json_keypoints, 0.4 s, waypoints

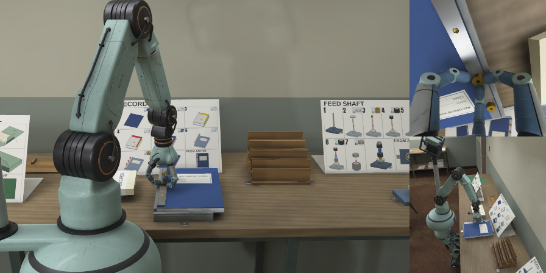R 353 -161 49, 1 -1 -100, 78 62 0, 18, tips 0 -23 135, 16 9 133, -6 8 128. Base. Camera -915 -233 683, 94 -5 -34, -5 -100 1
{"arm": {"points": [351.7, -160.1, 169.3, 338.1, -172.9, 49.2, 367.9, -149.3, 49.3], "thumb": [0.0, -23.3, 134.7], "index": [16.1, 8.6, 132.6], "middle": [-5.9, 7.5, 128.0]}, "base": [0.0, 0.0, 0.000]}

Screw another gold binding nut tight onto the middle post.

{"arm": {"points": [347.7, -158.7, 167.8, 338.3, -157.4, 47.8, 357.9, -161.1, 47.9], "thumb": [0.0, -6.4, 123.2], "index": [-3.2, -1.8, 118.7], "middle": [0.7, 0.1, 121.7]}, "base": [0.0, -0.5, -0.001]}
